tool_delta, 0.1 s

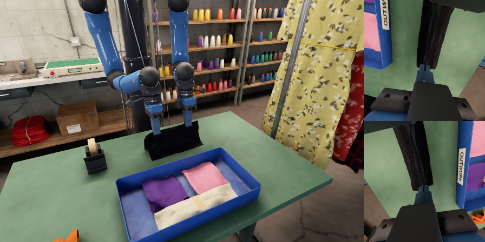R -110 441 704, 6 99 -14, 41 -15 -90, 2. L 23 440 766, 6 99 -14, -41 15 90, 2. Base. Camera 548, 0 49 87, 100 1 0

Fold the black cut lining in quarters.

R503517483495500500501 L497483483505500500501 B500500500
